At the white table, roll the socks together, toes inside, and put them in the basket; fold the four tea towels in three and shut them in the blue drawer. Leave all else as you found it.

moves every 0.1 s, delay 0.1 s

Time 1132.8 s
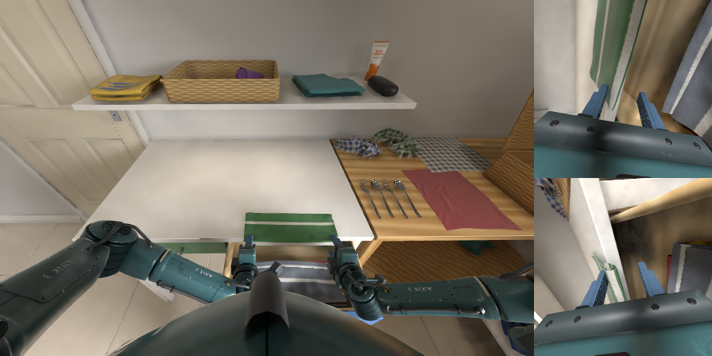C543 R552649327499550587500587450051e612577268 L485649326499549587500587451051e421585292 E500543

hold
L500500500
hold
hold
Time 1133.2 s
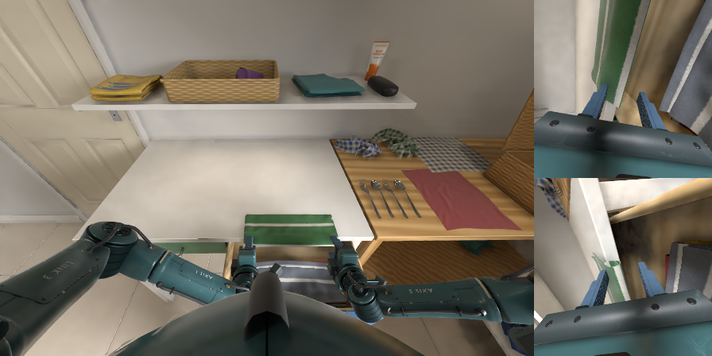C543 R552649327499550587500587450051e613577268 L485650325499549587500587451050e421585291 E500543

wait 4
R500498500501500500505 L500497501499500500505
R500495500501500500509 L499494501499500500510
R500494501 L499493502
R500495502 L500494503
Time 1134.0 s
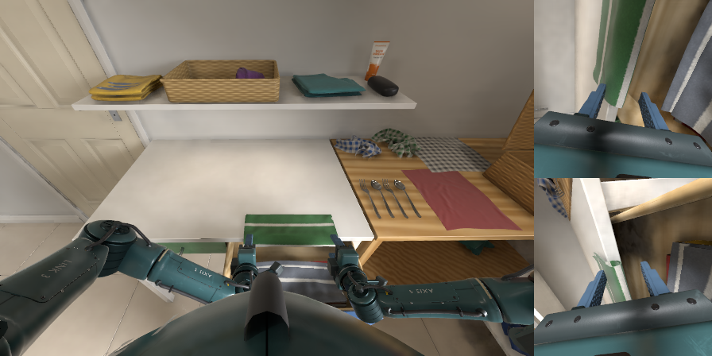C543 R552648327499550587500587450060e613577268 L484648326499550587500587450060e420584292 E500543

R500497505 L500496506
R500498507 L500498507
R500499508 L500500508
R499499508 L500500508
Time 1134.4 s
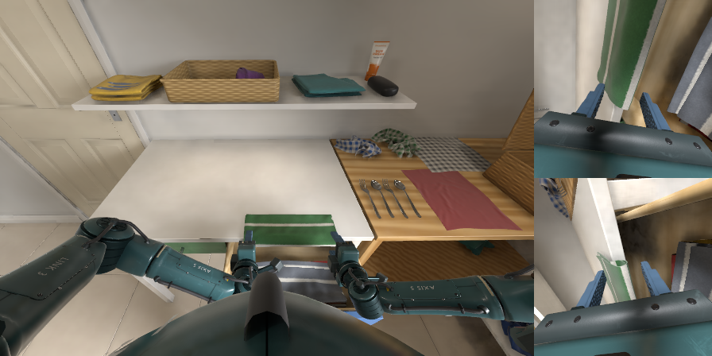C543 R552646328499550587500587450060e613576268 L484647328499550586500586450060e419583292 E500543

R500500509 L500500508
R500500508 L500499508
hold
L500500502
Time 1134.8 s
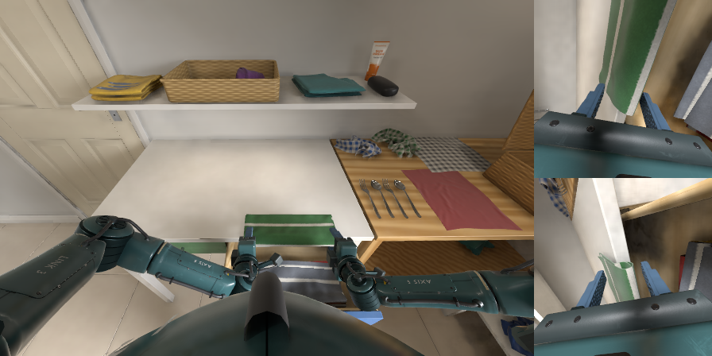C543 R552646332499549587500587451060e612576269 L484647331499550587500587450060e419582293 E500543

R500500500
hold
R500500500500500500496 L500500500500500499495
R500498500 L500498499
R500496499499499500494 L500496498500500500492e500496503
